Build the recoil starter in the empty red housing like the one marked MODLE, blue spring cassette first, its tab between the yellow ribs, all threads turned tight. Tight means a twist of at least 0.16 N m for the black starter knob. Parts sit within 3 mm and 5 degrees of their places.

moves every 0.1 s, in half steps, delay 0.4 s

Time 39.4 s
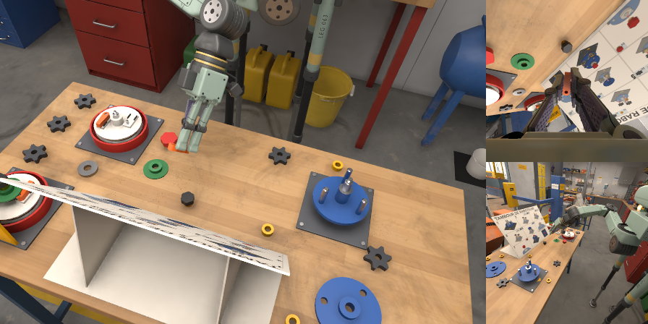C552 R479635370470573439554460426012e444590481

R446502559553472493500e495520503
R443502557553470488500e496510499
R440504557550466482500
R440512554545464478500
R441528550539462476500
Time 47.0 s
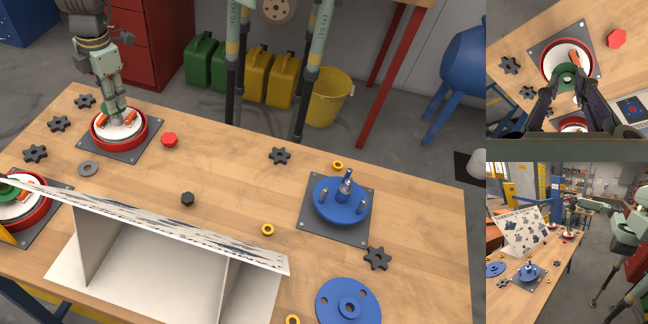C552 R434641402500600500573500431028e445591491

R501510498498500499500
R501514498
R500516500
R500518500
R500516500
R500514500
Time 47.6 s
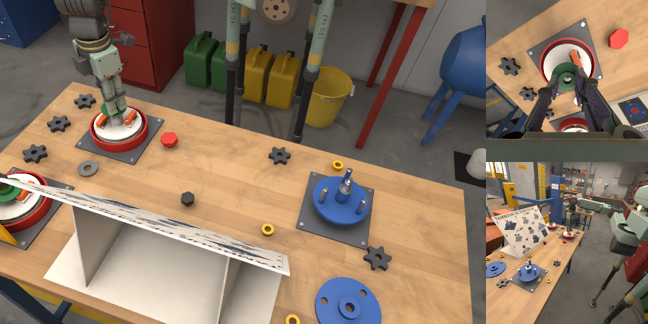C552 R434643402500600500572500431028e445592491

R500514500
R500512500
R500510500
hold
hold
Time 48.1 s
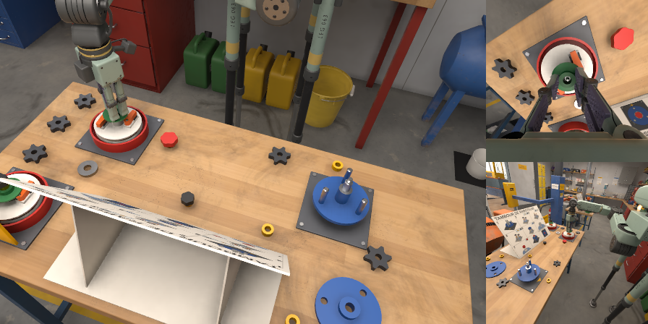C552 R434647402500600500572500431028e444594492

R500502500500500500512
hold
hold
hold
R500496500
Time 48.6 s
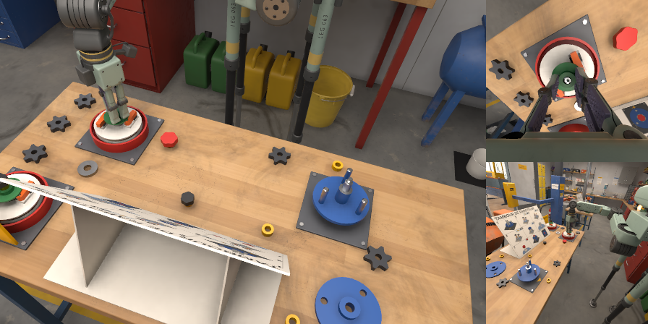C552 R434649402500600500572500431028e444595492

R500482500
R503464497497500503500
R517452480487494515500
R532448459475490529503
R543462447467488538503
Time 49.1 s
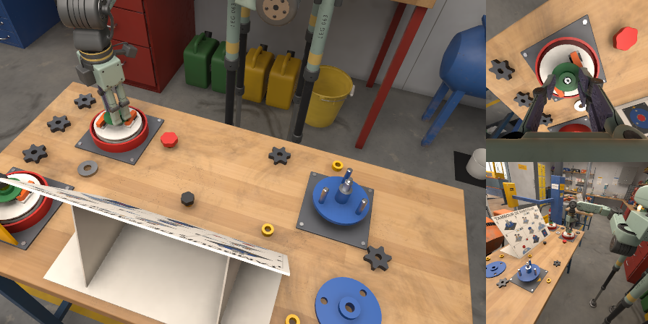C552 R434649402500600500572500431040e444595492

R547482443463488540500
R548492438459486538500
R551496438457486537500
R557498433454486535500
R563498427457484529500
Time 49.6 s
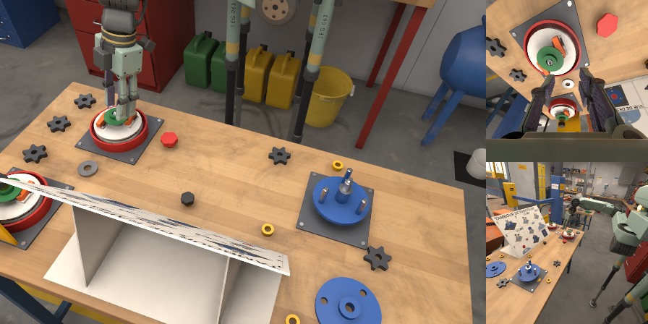C552 R441638393478595479577504436043e446589495

R567500426483482507500
R568504427513482485500
R563508433533484473500
R558512442543486471500
R556520448549486471500
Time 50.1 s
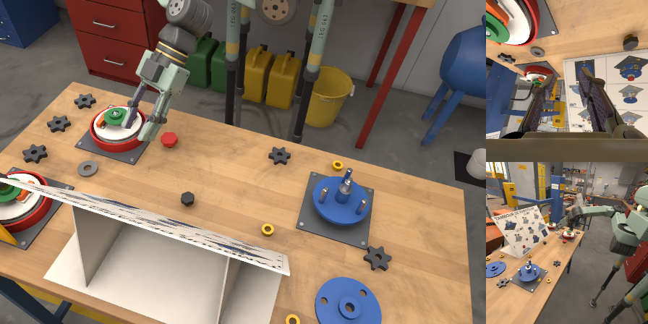C552 R457637375459571443584505445043e445591494

R552530452549486474500
R545544457549488477500
R537552466544488480500
R524552478532490485500
R511544491519494493500
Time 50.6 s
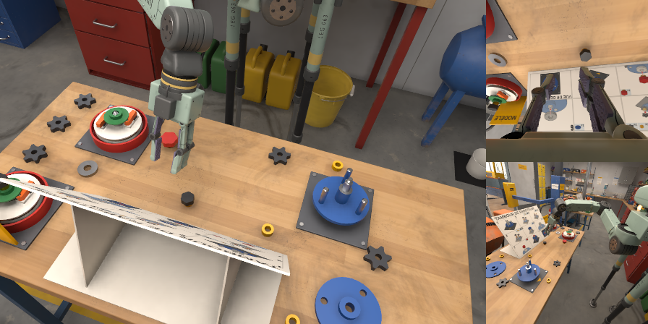C552 R473640359485594470591501459043e447587464

R503524500
R502508501501500498500
hold
R498500499500500500500
hold
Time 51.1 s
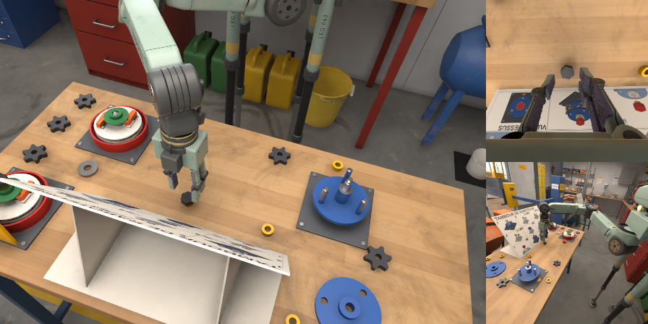C552 R481653352500600500594500467043e453593439

hold
R500510500
R498522499499500502500
R498532499
R500534500
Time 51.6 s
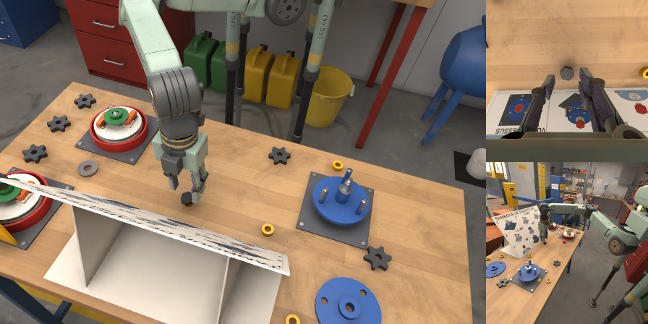C552 R481653352500600500594500467043e453594438

R502528501
R500518500
R500510500
R500502500
hold
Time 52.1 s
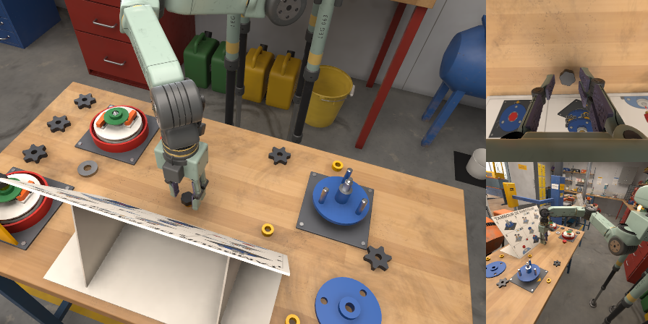C552 R481660352500600500594500467043e453597438

R500500500500500500460
R500502500500500500460
R500502500500500500460
R500500500500500500463
hold
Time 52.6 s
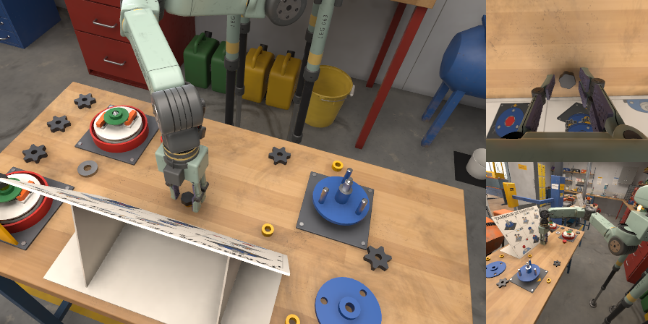C552 R481662352499600500594500467043e452598438

hold
hold
hold
hold
hold
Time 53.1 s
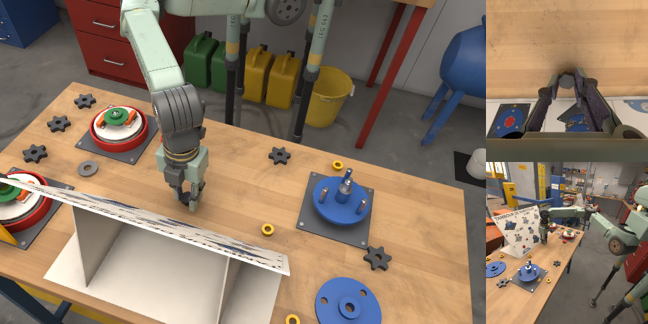C552 R481662352499600500594501467027e452598438

R500486500
R499470502496500502500
R492446506482498508500
R484428513466498515500
R473426525456498520500
R463434534452498525500e473472620
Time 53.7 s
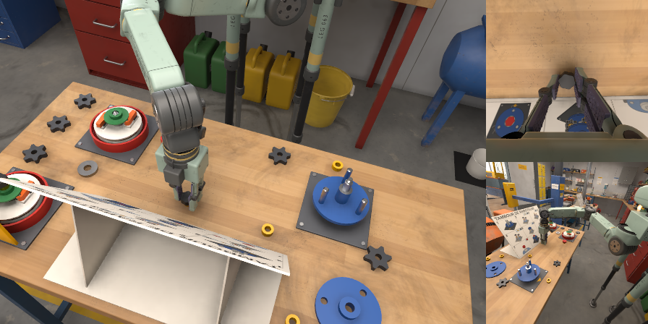C552 R481662352499600500594500467027e453598438

R453444542451498529500e478484626
R448452548451500532500e487490629
R442460558455502537500e494500629
R438470566466502537500e502504623
R434482570496502520500
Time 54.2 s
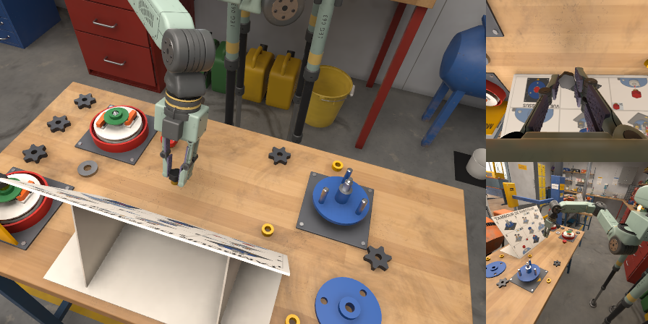C552 R476646356487595473595504468027e447589459

R433492574527504499500
R433498572544504485500e509490529
R441502568551502475500e496512502
R447506565552500468500e493510486
R448506563550500464500
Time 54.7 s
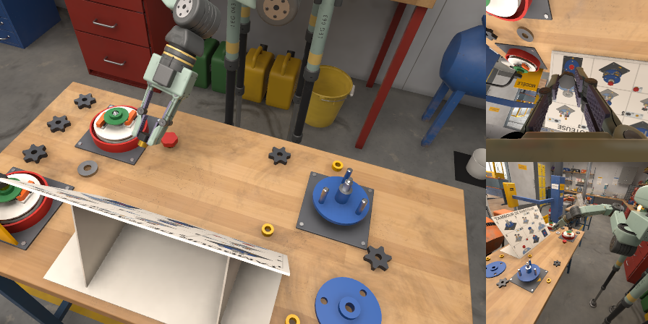C552 R459634373461571441591520464027e446587491

R449508565545498463500
R452514562539498465500
R465524544525498474500
R479530524516498485500
R491522511
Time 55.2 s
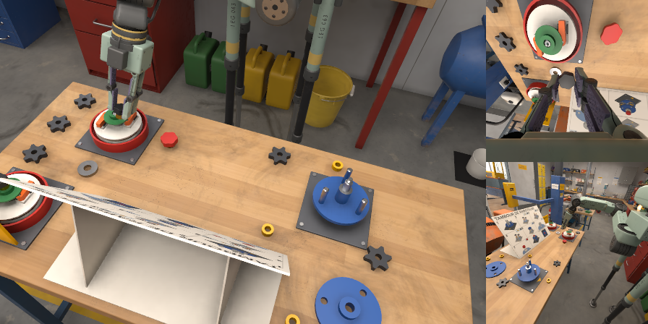C552 R442635392480596479595514471027e447587494

hold
R500500500500500500500
R501498498
R501500498
R501506498
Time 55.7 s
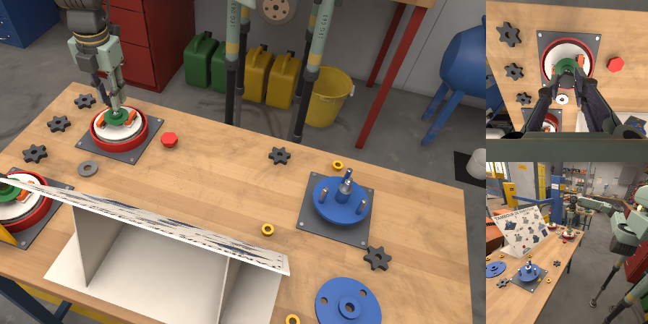C552 R434640402500600500597500474027e445590491

R501512498501500498500
R501512498
R500510500
R500508500
R500508500
hold
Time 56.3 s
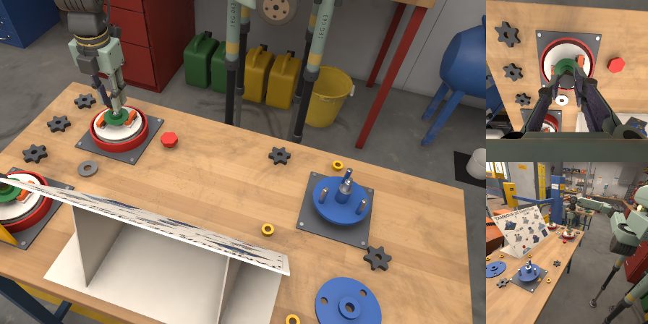C552 R434641402500600500597500474027e445591491

hold
R500502500500550500500
R499502502500600500500
R499502502500618500500
R500502500500620500500
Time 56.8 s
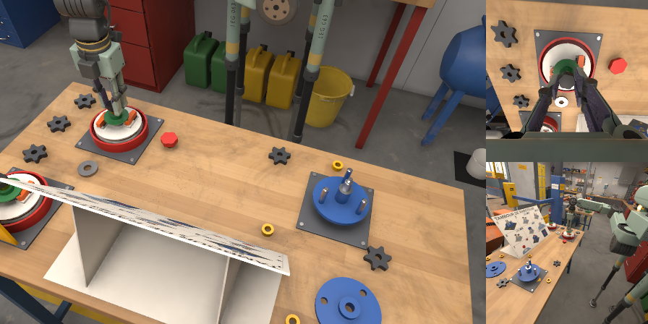C552 R434643402500600500597500474027e445592491

R500502500500618500500
R502502501500620500500e503494505
R502502501500618500500
R500502500500618500500e499504502
R500502500500620500500
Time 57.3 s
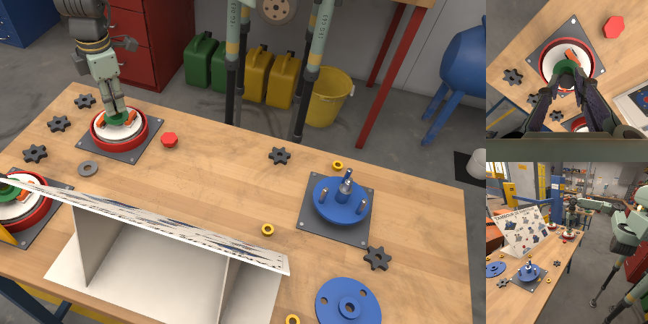C552 R434643402500600500548500412027e446587491

R500502500500622500500e497508503
R500502500500622500500e497508503
R500502500500616500500
R500502500500618500500e500502500
R500502500500620500500
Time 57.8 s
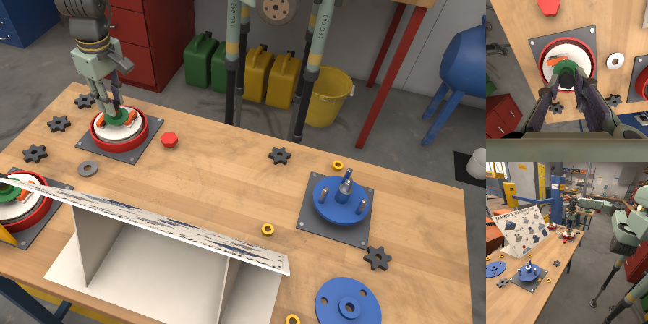C552 R434643402500600500442500418027e447585491

R500502500500622500500e500500500
R500502500500618500500e497506500
R500502500500620500500e498502499
R500502500500618500500e497508500
R500502500500618500500
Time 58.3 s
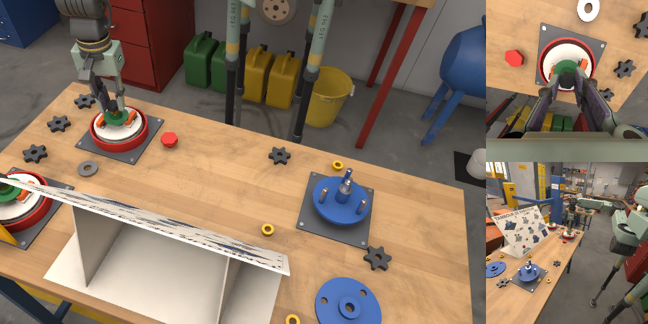C552 R434643402500600500402500517027e447585491

R500502500500620500500e500500500
R500502500500620500500e498504499
R500502500500618500500
R500502500500622500500e498504499
R499502502500620500500
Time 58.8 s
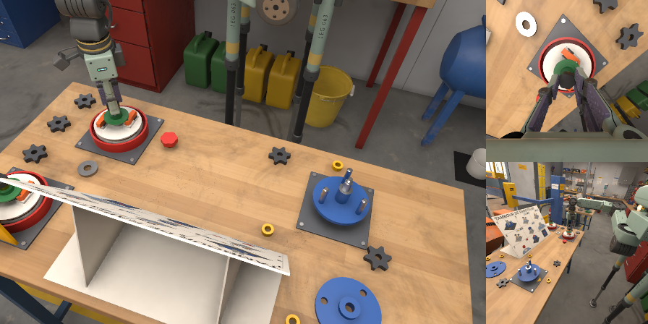C552 R434643402500600500472499596027e447585491

R499502502500620500500e504488501
R499502502500610500500
R500502500500568500500
R500502500500524500500
hold
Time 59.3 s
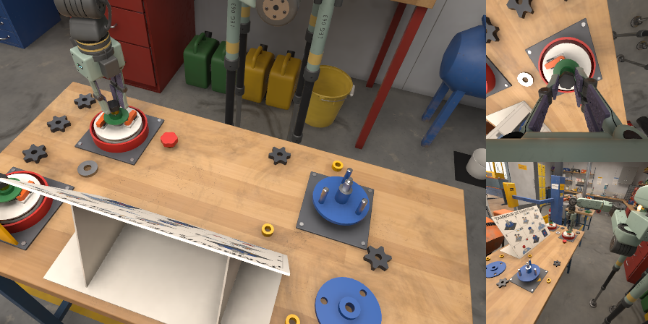C552 R434643402500600500575500566027e447584491

R499502502500500500500
R499502502500500500510
R500502500500500500508
R500500500
hold
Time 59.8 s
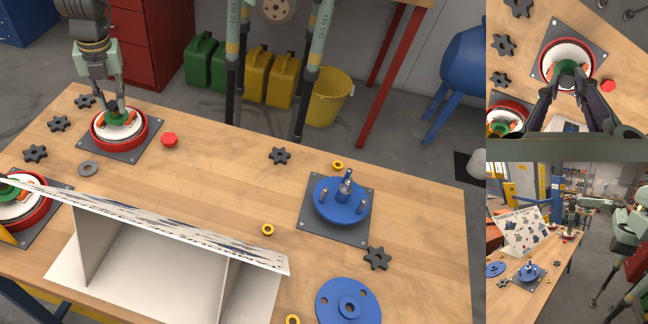C552 R434643402500600500598500519027e448581491

R500498500500492500500
R500500500500450500500
R500500500500404500500
R500500500500384500500
R500498500500384500500
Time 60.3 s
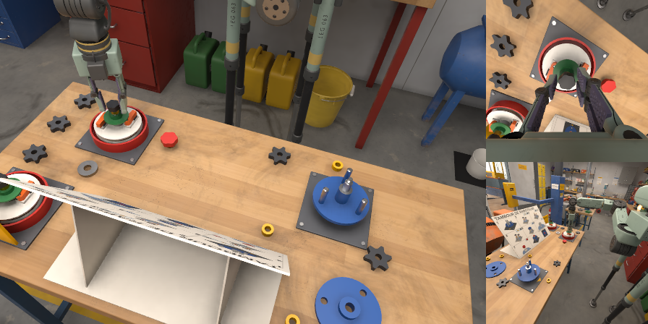C552 R434644402500600500598500519035e448581491

R500500500500382500500
R500500500500382500500
R501500498500382500500
R500500500500380500500e490536496
R500500500500382500500
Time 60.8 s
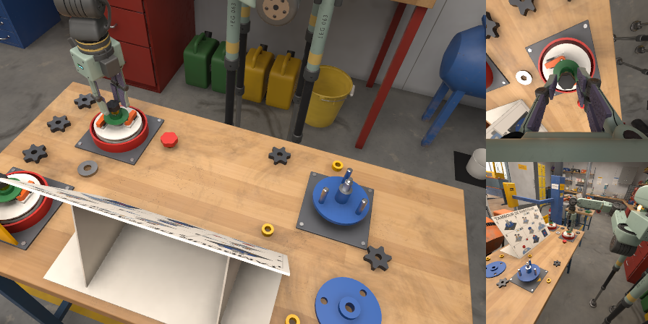C552 R434643402500600501554500584035e446587491

R500502500500380500500
R500500500500384500500
R500500500499382502500
R500500500500382500500e502494504
R500500500500380500500
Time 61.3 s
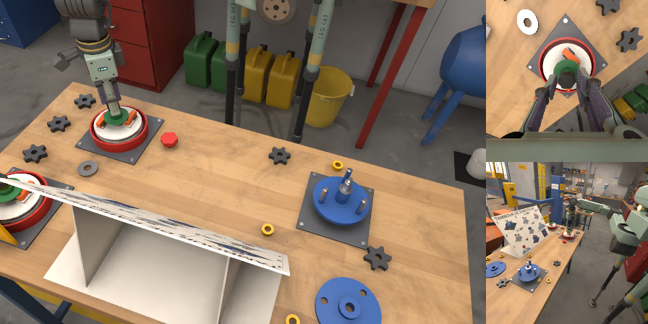C552 R434643402500600500457500590035e444595490

R500500500500380500500
R500502500500384500500e499508502
R500500500500380500500e505482504
R500500500500380500500
R500498500500382500500
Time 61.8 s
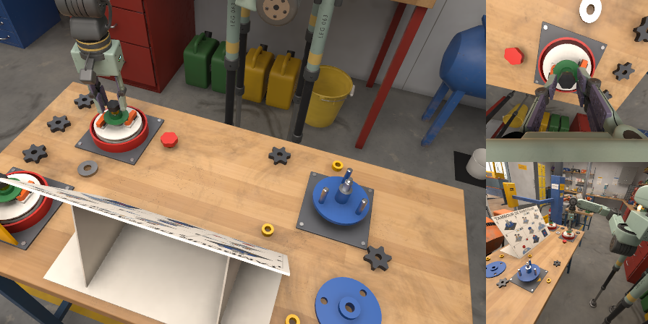C552 R434643402499600500400499490035e443598490

R500500500500380500500e500500503
R500500500500382500500e503488503
R500500500500380500500
R500502500500380500500
R500500500500382500500e502492501
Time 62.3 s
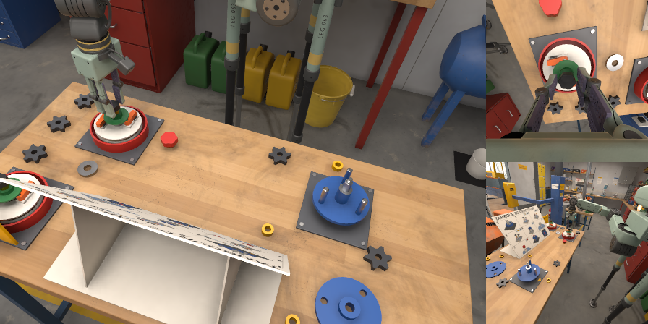C552 R434643402500600500465500406035e443599490

R500500500500382500500e503484503
R499498502500390500465
R500502500500432500500
R500500500500476500500
hold
